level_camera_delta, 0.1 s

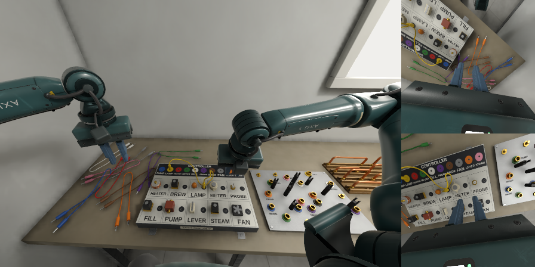R 104 350 291, 1 97 26, 100 1 -6, 22. L -238 279 282, 0 100 0, -94 0 -34, 22. Base. Head -20 34. Camera 536, 0 56 83, 100 0 0

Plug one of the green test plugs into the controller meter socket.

R500500500 L500500500 B501506434 E500500
